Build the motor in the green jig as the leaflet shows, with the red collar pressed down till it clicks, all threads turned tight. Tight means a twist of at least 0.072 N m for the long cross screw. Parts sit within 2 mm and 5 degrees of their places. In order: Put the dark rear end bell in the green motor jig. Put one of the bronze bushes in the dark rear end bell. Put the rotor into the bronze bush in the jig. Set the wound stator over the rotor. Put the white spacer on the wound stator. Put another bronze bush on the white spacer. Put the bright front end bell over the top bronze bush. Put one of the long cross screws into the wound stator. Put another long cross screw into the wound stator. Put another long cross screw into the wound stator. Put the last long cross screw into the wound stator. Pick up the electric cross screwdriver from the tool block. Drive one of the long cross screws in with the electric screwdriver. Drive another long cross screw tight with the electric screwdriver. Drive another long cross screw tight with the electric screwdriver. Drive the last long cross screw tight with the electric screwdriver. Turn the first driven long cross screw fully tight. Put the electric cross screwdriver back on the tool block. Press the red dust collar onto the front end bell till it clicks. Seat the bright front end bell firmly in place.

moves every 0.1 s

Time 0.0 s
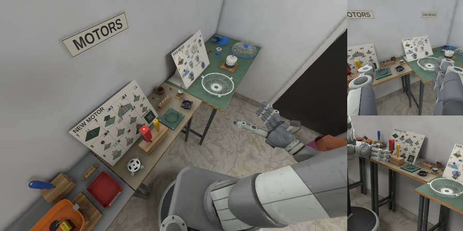C556 R593631338448512584585513551152t500408676i530590678m500590678r470590678e592532265

hold
B500500496
B500500487
B500500474
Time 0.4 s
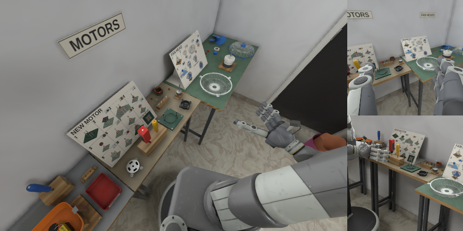C556 R593631338448512584585513551152t500408676i530590678m500590678r470590678e592532266

B500500461
R501500499 B500500450
B500500441
B500500433
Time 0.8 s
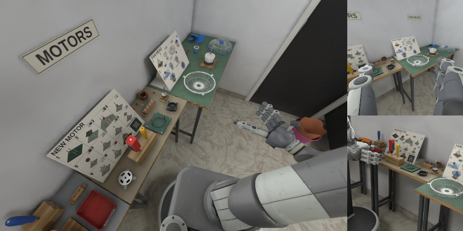C556 R593631338448512584585513551152t500408676i530590678m500590678r470590678e592532267

B500500428
R501500500 B500500426
B500500426
B500500428
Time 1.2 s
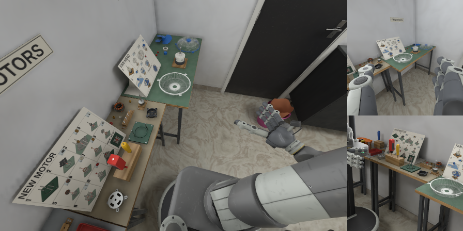C556 R593631338447512584585513551152t500408676i530590678m500590678r470590678e592532267

B500500432
B500500439
B500500448
R499500500 B500500459
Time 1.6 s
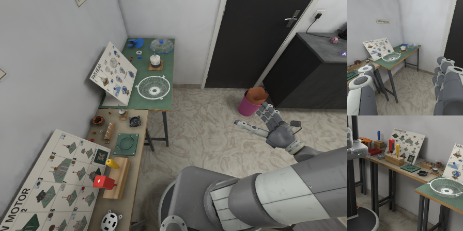C556 R593631338448512584585513551152t500408676i530590678m500590678r470590678e592532266

B500500470
B500500483
R499500501 B502500495
B508500502
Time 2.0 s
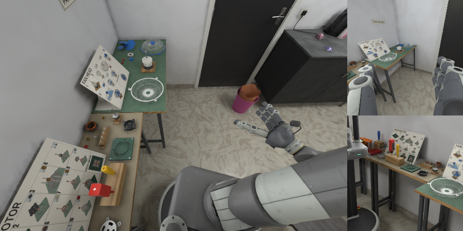C556 R593631339448512584585513551152t500408676i530590678m500590678r470590678e592532265

R499500501 B519500505
B530500506
B540500508
B548500510
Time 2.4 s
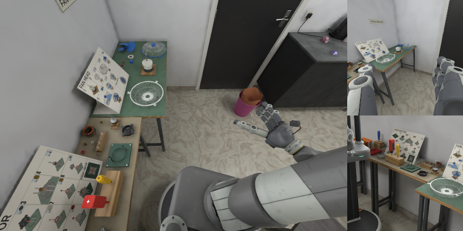C556 R593631339448512584585513551152t500408676i530590678m500590678r470590678e592532263

B555501511
B561501512
R500500501 B564501511
B565501511
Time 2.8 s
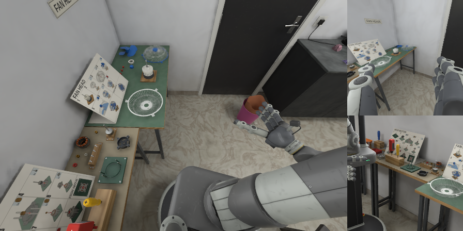C556 R593631338448512584585513551152t500408676i530590678m500590678r470590678e591532262

B565501511
B562501510
B558500510
B552500509
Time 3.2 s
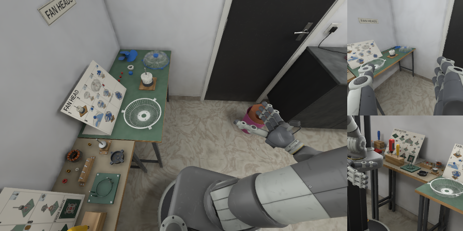C556 R593631338447512584585513551152t500408676i530590678m500590678r470590678e591532262

B544500509
B534500508
B524500505
B513500503
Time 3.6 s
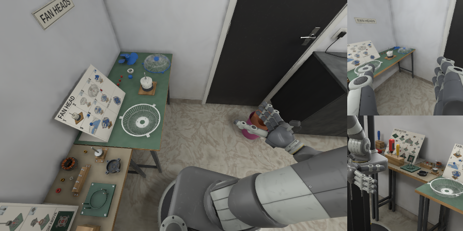C556 R593631338447513584585513551152t500408676i530590678m500590678r470590678e592532265

B504500502
B500500505
B499500511
B500500519
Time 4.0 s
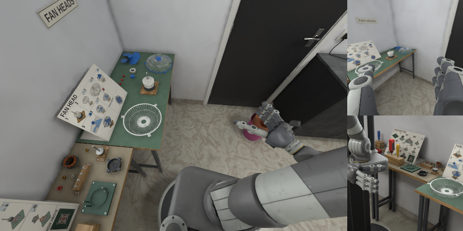C556 R593631338448512584585513551152t500408676i530590678m500590678r470590678e592532265

B500500526
B500500531
R499500500 B500500537
B500500543
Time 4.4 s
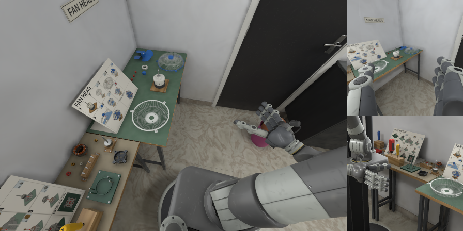C556 R593631338448512584585513551152t500408676i530590678m500590678r470590678e593532265

B500500549
B500500554
B500500559
B500500564
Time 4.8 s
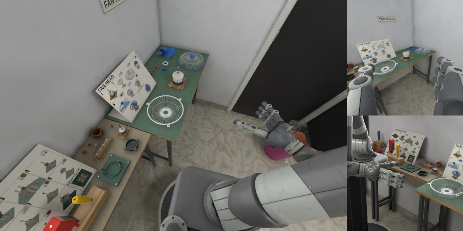C556 R593631338448512584585513551152t500408676i530590678m500590678r470590678e593532264

R499500501 B500500568
B500500571
B500500574
B500500577
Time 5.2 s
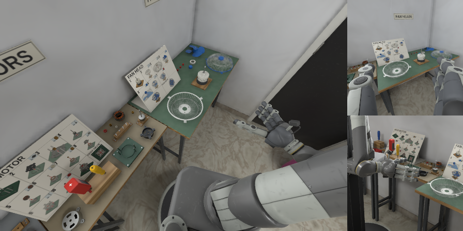C556 R592631339448512584585513551152t500408676i530590678m500590678r470590678e593532264

B500500580
B500500581
B500500583
B500500584
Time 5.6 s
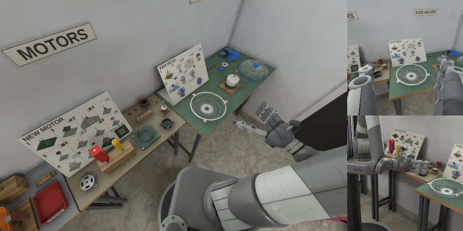C556 R592631339448512584585513551152t500408676i530590678m500590678r470590678e593532264

B500500584
B500500583
B500500582
B500500580
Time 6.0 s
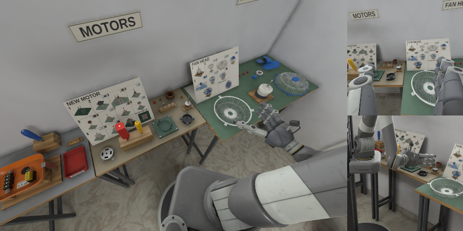C556 R592631339448512584585513551152t500408676i530590678m500590678r470590678e593532264

B500500579
B500500577
B500500573
B500500570
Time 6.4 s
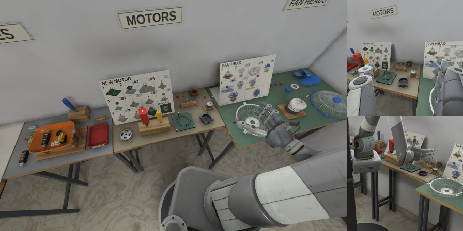C556 R592631339448512584585513551152t500408676i530590678m500590678r470590678e593532264

B500500566
B500500562
B500500557
B500500552
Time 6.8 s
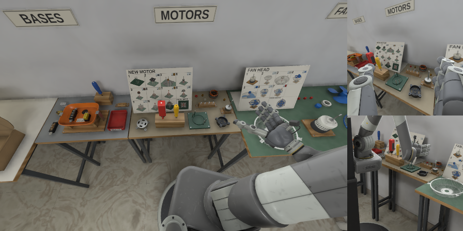C556 R592631339448512584585513551152t500408676i530590678m500590678r470590678e593532265

B500500547
R501500499 B500500541
B500500535
B500500529
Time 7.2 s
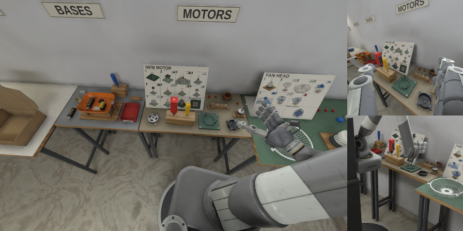C556 R593631339448512584585513551152t500408676i530590678m500590678r470590678e593532265

B500500523
B500500517
B500500510
hold
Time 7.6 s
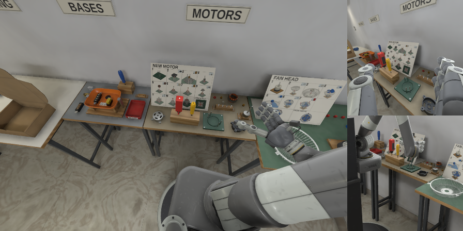C556 R593631339448512584585513551152t500408676i530590678m500590678r470590678e592532265

hold
B500500500
Ri500503499r500503499
Ri500513494r500513494
Ri500520490r500520490
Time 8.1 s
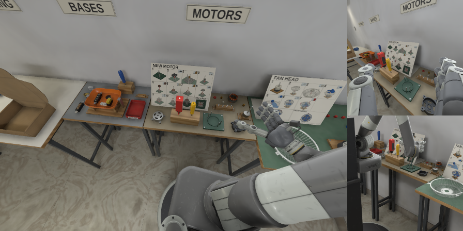C556 R593631339448512584585513551152t500408676i530598675m500590678r470598675e592532265

Ri500527483r500527483
Ri500521485r500521485
Ri500514489r500514489
Ri500507494r500507494
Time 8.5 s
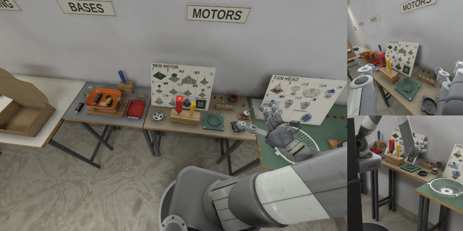C556 R593631339448512584585513551152t500407676i530623659m500590678r470623659e592532265

hold
hold
R501500502
R503499506499502499500
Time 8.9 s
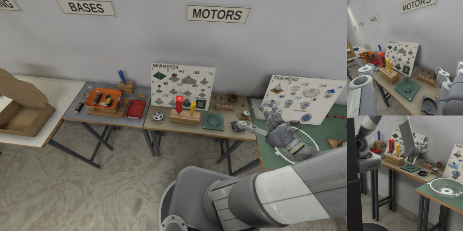C556 R593631339448513584585513551152t500407676i530625657m500590678r470625657e592532266

R505499513497503498500
R507499520496504497500
R511498529495507496500
R515498536493509495500
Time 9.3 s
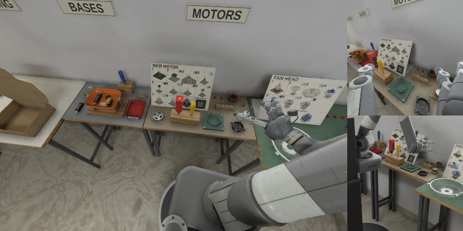C556 R597631350455521587590512543152t500407676i530625657m500590678r470625657e587530268

R515498541491511495500
R515497545490512494500
R513497546489513493500
R510498543488514494500
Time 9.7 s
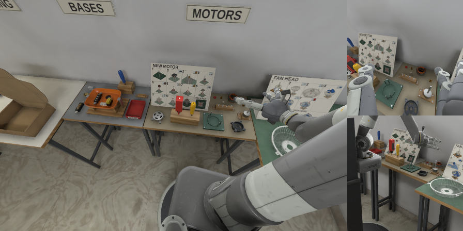C556 R604630369473537589596510526152t500407676i530625657m500590678r470625657e576526272

R505498538487515494500
R500498533487515495500
R494497526487515495500
R490498519486515496500
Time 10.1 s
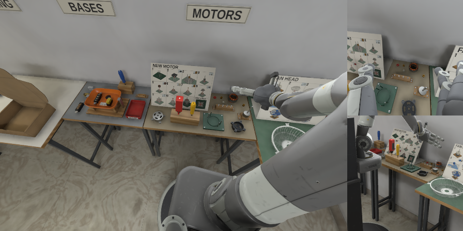C556 R604630383494555583600507503152t500407676i530625657m500590678r470625657e565523271

R487498511487513497500
R486499505489511498500
R485500501490510499500
R487501499492508499500
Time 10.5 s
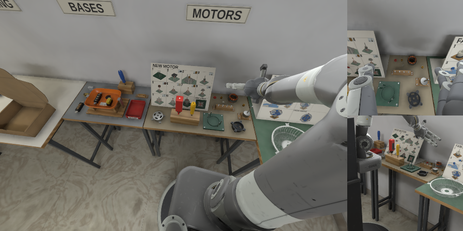C556 R598630384508568573599504486152t500407676i530625657m500590678r470625657e556521267

R489501498494505499500
R492501498496504500500
R493501498496504500500
R491502497495504500500
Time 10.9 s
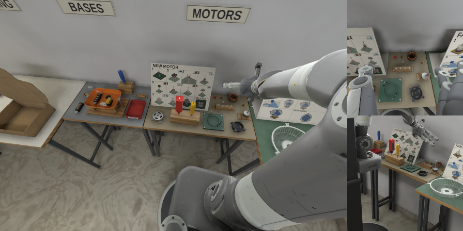C556 R594631383513573567598502479152t500407676i530625657m500590678r470625657e553521265

R492501498496504500500
R493501497497504500500
R493502496497504500500
R493502496497503501500
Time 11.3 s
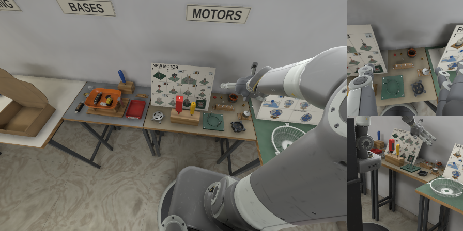C556 R591631382517576563596501474152t500407676i530625657m500590678r470625657e551520264

R493502496496503501500
R494502496496503500500
R494502496497503500500
hold
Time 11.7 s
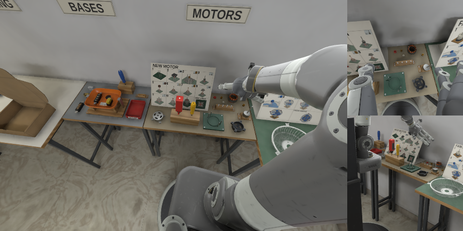C556 R588632380519579559595500470152t500407676i530625657m500590678r470625657e550520263

hold
R500500500
hold
hold
hold
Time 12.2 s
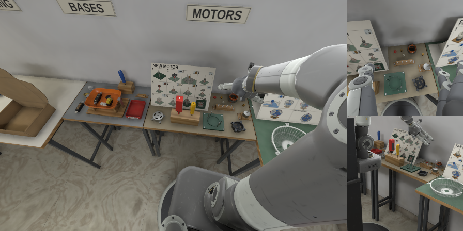C556 R588632380519579559595500470152t500407676i530625657m500590678r470625657e550520263

hold
R502503498t500507500m500494500
R504508497500498500500t500512500m500488500
R506513495499497500500t500511500m500489500
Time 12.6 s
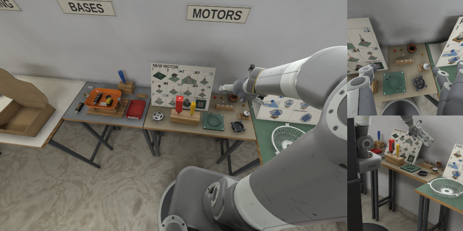C556 R589634379518579559596500471141t500416677i530625657m500581679r470625657e551520264

R507516494499496500500t500509499m500490499
R507516493499495500500t500507499m500489499
R508516492499496500500t500507500m500489500
R508516493500496500500t500507500m500488500
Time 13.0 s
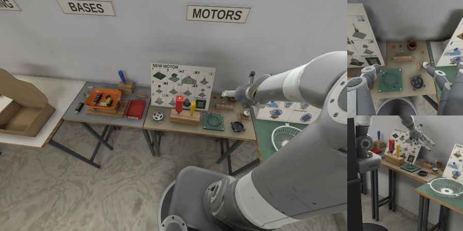C556 R592642376514580558597500477119t500425676i530625657m500568678r470625657e554521267

R507516494500495500500t500507500m500487500
R508518493499495500500t500507500m500489500
R509520492499495500500t500508499m500495500
R510520491500495500500t500508499m500497500
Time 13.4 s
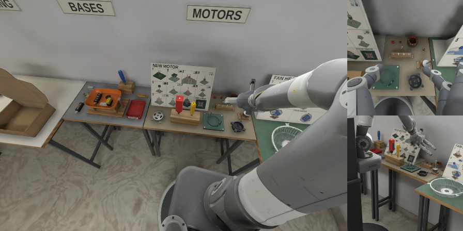C556 R596650373510581558599500484099t500434676i530625657m500556678r470625657e560522270

R512522490500494500500t500509500
R513526489499493500500t500499500m500498500
R513530488499492500500t500507501i500497503m500483499r500497503
R514531487499492500500t500504500i500501500m500499500r500501500
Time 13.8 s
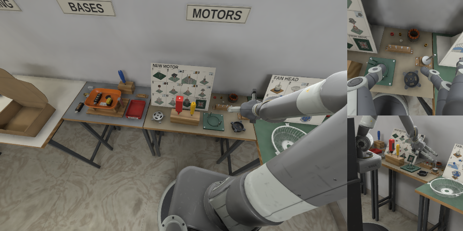C556 R601662368503581558600500495085t500439676i530624658m500547678r470624658e572526274

R515531487498492500500t500505500
R514531488498492500500t500503499i500501499r500501499
R513529488499492500500t500502500
R512525489499493500500
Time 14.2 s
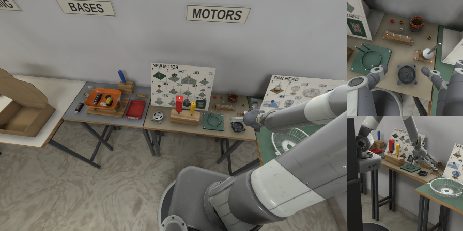C556 R607676362496582556600500508088t500443676i530623658m500554678r470623658e586532279

R510520491499495500500i500502498m500501500
R506513494499497500500
R503507497
hold
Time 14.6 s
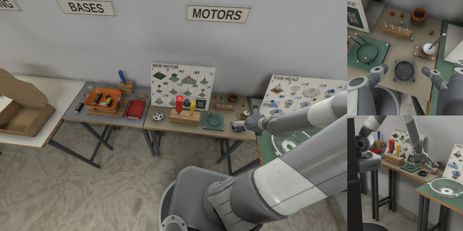C556 R610681360493583555599500512088t500443676i530623659m500554678r470623659e593536281

hold
hold
hold
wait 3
R500503500
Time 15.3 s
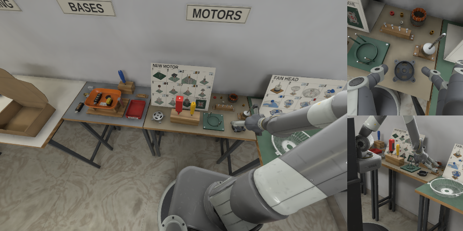C556 R610681360494583555599500511088t500443676i530623659m500554678r470623659e593536281

R500507500
R501513500
R501518500
R500521500501499500500
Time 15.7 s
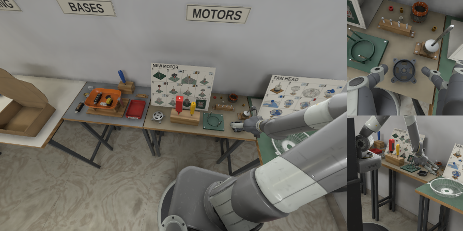C556 R610688360493583555599500512088t500443676i530623659m500554678r470623659e597540283

R500520500
R500516500
R500512500
R500507500
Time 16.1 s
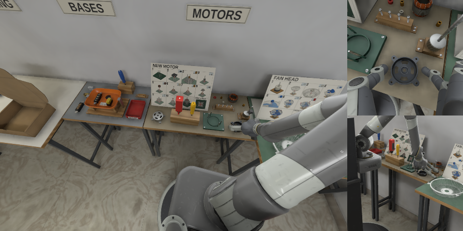C556 R610694360493583556599500512088t500443676i530623659m500554678r470623659e601545288

R500503500
R500501500
hold
R500500500
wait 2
Rt500505500i500502498m500495500
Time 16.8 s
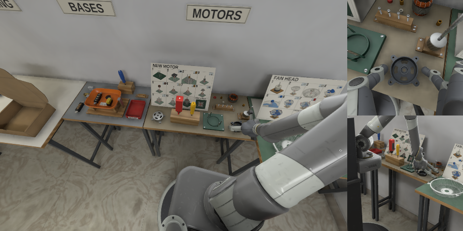C556 R610695360493583556599500512088t500443676i530623659m500554678r470623659e601545289

hold
Rm500495500
Rt500505500m500495500
Rm500495500
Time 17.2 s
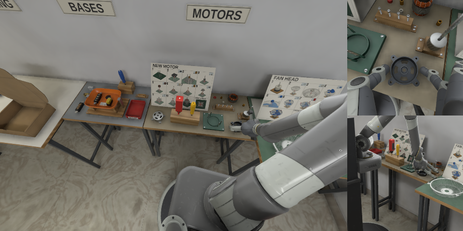C556 R610695360493583556599500512077t500448676i530622659m500549678r470623659e601545289

Rt500505500m500495500
Rt500505500m500495500
Rt500505500m500495500
Rt500501500m500499500
Rt500504499i500501499m500493499r500500499
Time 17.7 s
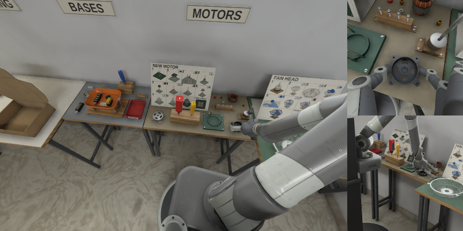C556 R610695360493583556599500512069t500452676i530622659m500544678r470623659e601545289

Rt500508499i500497502m500487498r500496503
Rt500510498i500493506m500484497r500493506
Ri500492506r500493505
Rt500511498i500494504m500484497r500495504
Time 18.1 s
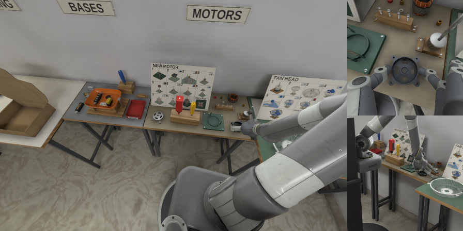C556 R610695360493583556599500512067t500453676i530613667m500543678r470613667e601545289

R500498500t500511499i500495503r500495503
R499495500i500493504r500493504
R498490500500501500500i500492505
R496484501i500492505r500493504
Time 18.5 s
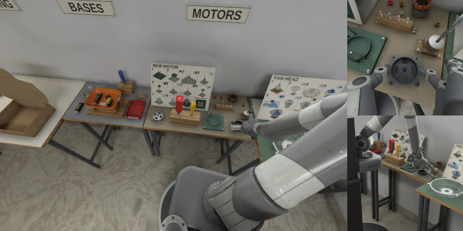C556 R609692360494583556599500511067t500453676i530605672m500543678r470606671e600544288

R489478503500502500500i500493504r500492504
R481474504500503500500
R472472508500504500500i500498501r500494503
R464472510500506500500i500498501r500495502
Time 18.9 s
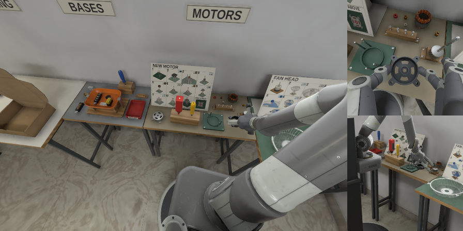C556 R600680363497583556600500506067t500453676i530599675m500543678r470598675e588535285

R460476511500506500500
R459482511500506500500
R462488510500506500500
R468496509500505500500e473495506
